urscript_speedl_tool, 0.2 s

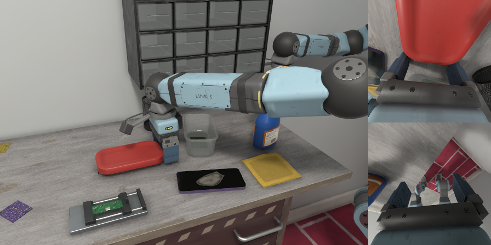R 310 360 881, 0 100 0, 40 0 92, 94. L -51 416 657, 4 100 2, -36 0 93, 86. Camera 1243, 0 46 89, 100 0 0

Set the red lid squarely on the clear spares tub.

speedl(in_tool([0.000, 0.000, 0.000, 0.00, 0.00, 0.00]), a=5) # right
rq_move(0) # right
speedl(in_tool([0.000, -0.001, 0.017, 0.00, -0.01, 0.00]), a=5) # left
rq_move(38) # left
